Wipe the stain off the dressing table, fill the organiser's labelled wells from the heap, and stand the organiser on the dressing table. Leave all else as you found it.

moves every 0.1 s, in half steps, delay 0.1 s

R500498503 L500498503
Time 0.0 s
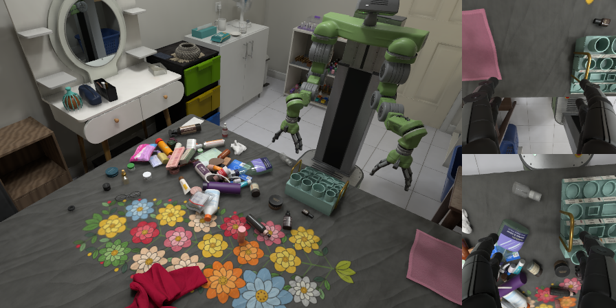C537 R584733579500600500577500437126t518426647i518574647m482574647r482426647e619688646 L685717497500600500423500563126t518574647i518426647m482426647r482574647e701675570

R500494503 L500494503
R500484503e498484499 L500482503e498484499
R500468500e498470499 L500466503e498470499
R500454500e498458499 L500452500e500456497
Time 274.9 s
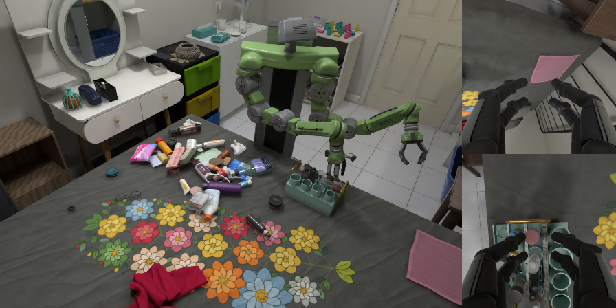C537 R634739521522597486439502420040t518472647i518528646m482528647r482472647e572703587 L727718529502575434593474473046t518531647i518469647m482470647r482530647e672716600

R417508456481504497500 L473502451522460542500
R413508454481504497500 L467514452525456539500
R413508454480504499500 L463522454525454536500
R412508453480504499500 L460528454526454532500
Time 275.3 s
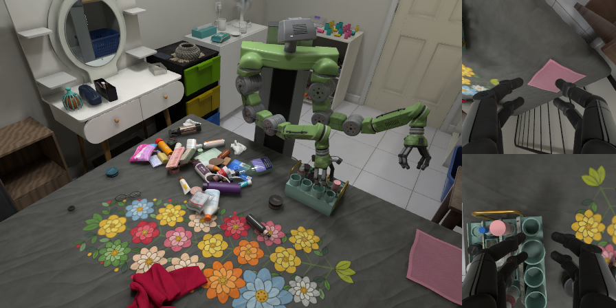C537 R617741512523593473437493422040t518472647i518528646m482528647r482472647e561712589 L721719518496585447600505501051t518534647i518466647m482467647r482533647e672706591

R413508454480504502500 L457532454527452530500
R418506458480504502500 L455536457528450526500
R425506461483504502500 L452540460528448523500
R442506470486504501500 L450542463529450519500
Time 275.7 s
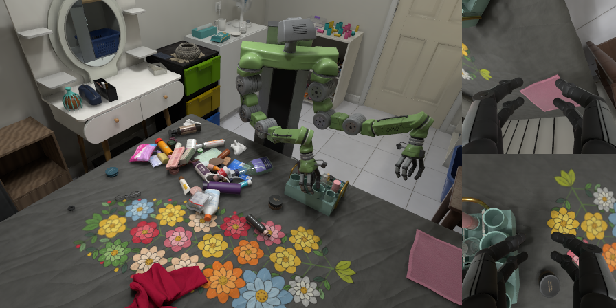C537 R601742503522589461436483425040t518472647i518528646m482528647r482472647e555717590 L713726510493592461592521533051t518534647i518466647m482466647r482534647e669702584

R458504478490504502500 L452540467527454515500
R478502489 L461534475521462509500
L472524484515472504500
L484512494
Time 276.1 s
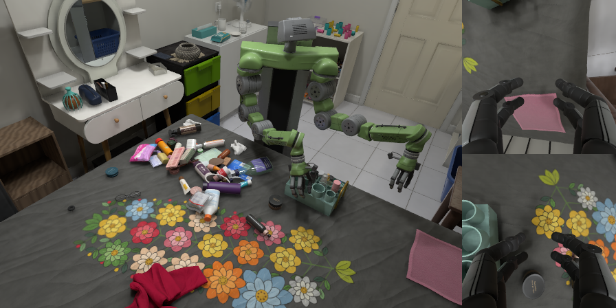C537 R592743497520587454434478428040t518472647i518528646m482528647r482472647e551719591 L704735504493597477574520565051t518534647i518466647m482466647r482534647e665699577

L494502501502496501500
hold
hold
B500499499
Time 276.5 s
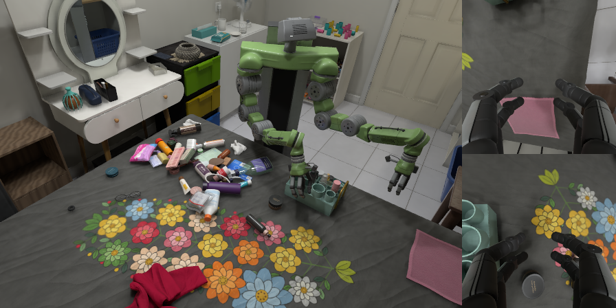C537 R592743498520587454434477428040t518472647i518528646m482528647r482472647e551719591 L702737503493598480569519570051t518534647i518466647m482466647r482534647e664698576

B499493490
B496481473
B493468455
B490458442
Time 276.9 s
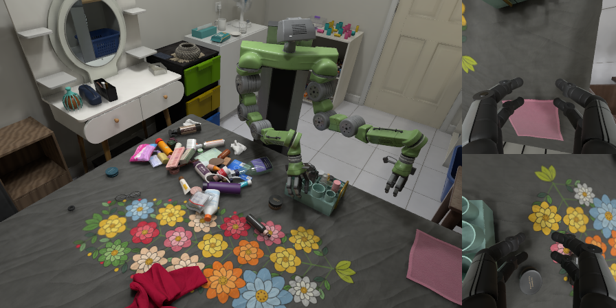C537 R581743498517587453431477432040t518472647i518528646m482528647r482472647e540720596 L691738498492598481572519566051t518534647i518466647m482466647r482534647e652698573

L492492504 B489455437
B490458441
B493466453
B496478470
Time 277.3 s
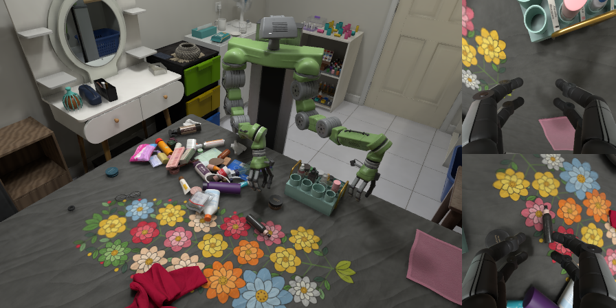C537 R540743507511586451421478443040t518472647i518528646m482528647r482472647e520720607 L649736490490598482582519554051t518534647i518466647m482466647r482534647e627698569

B499490486
B503491485
B509480471
B514465452
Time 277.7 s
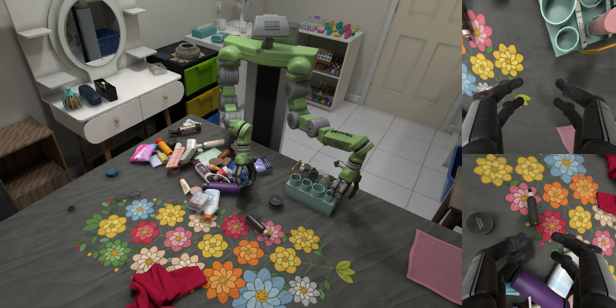C537 R525743512507587450417477448040t518472647i518528646m482528647r482472647e510719613 L632737487488598483585519549051t518534647i518466647m482466647r482534647e615698568

B517456441
B517452437
B516455440
B513464452
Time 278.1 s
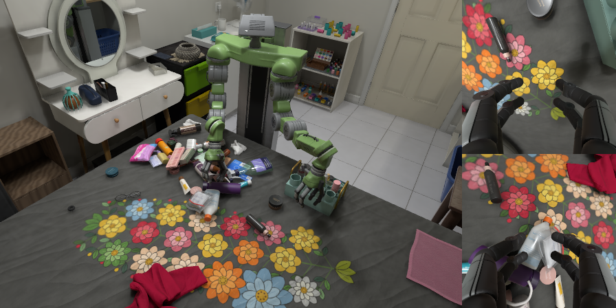C537 R483743519500587450410478462040t518472647i518528646m482528647r482472647e485720621 L585737478486598485592519535051t518534647i518466647m482466647r482534647e581698561

B509477467
hold
hold
hold
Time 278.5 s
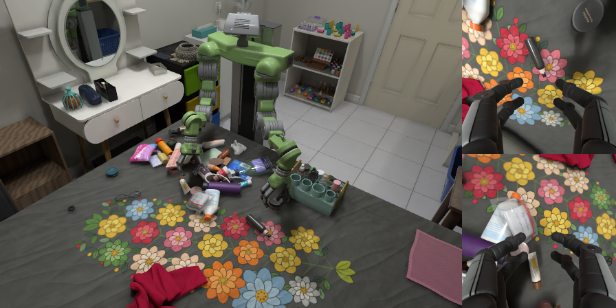C537 R457743528495587450407478472040t518472647i518528646m482528647r482472647e470719629 L554736477485598486595518525051t518534647i518466647m482466647r482534647e559698559

hold
hold
hold
hold
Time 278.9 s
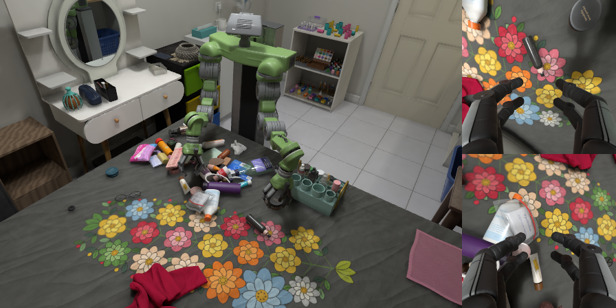C537 R459743527494587450407477471040t518472647i518528646m482528647r482472647e471719629 L557737476484598486595519525051t518534647i518466647m482466647r482534647e560698559

hold
L499500502500498500500
L492512504504492498500
L482528506508484496500
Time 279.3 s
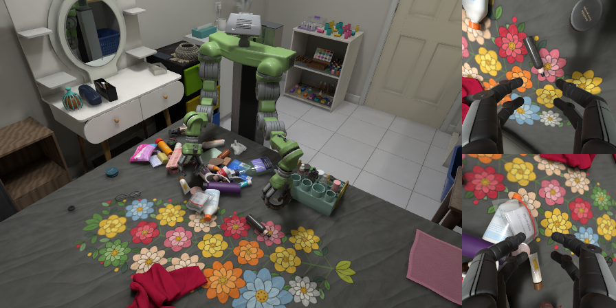C537 R459743527494587450407477471040t518472647i518528646m482528647r482472647e471719629 L556737476484598486595519526051t518534647i518466647m482466647r482534647e560698559

L469548506512474495500
L460566508515464492500
L457574508516460487500
L457572508514462486500
